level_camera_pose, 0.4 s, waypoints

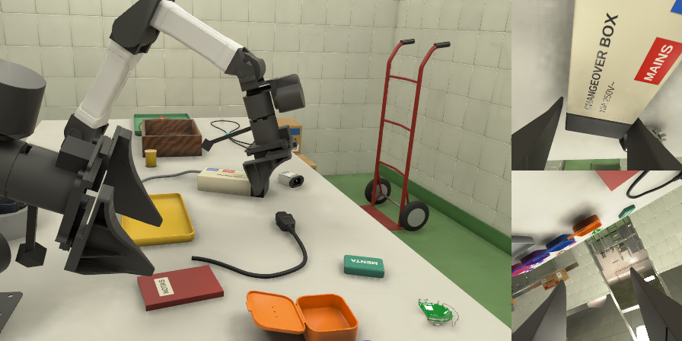R -111 238 460, 91 37 18, -7 -28 96, 75. L 21 338 948, 29 95 -6, 20 0 98, 75. Camera 358, 1 31 95, 100 -4 0
R472559365591537518493472596075 L505584487529595494520500598075

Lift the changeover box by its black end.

L506585487531595493520501598075
